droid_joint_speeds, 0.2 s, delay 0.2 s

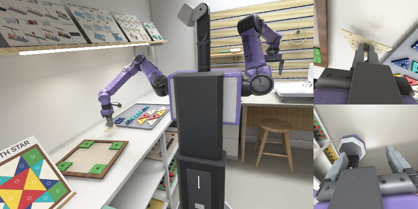R joints 162 -13 -27 98 45 -86 -4, 474 -346 323, 0 0 -100, 0 -100 0, 94. L joints 128 39 -86 109 86 -65 -15, 38 652 77, 1 -1 -100, 95 31 0, 13. Torso joints 709. Base. Camera -834 -142 564, 86 41 -32, 40 -91 -11

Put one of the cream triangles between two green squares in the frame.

[0.00, 0.00, 0.00, -0.01, 0.00, -0.01, 0.00, 0.00, 0.20, 0.62, -0.49, -0.49, 0.15, -0.29, -0.14, 1.00, -0.002, 0.000, 0.000, 0.00]
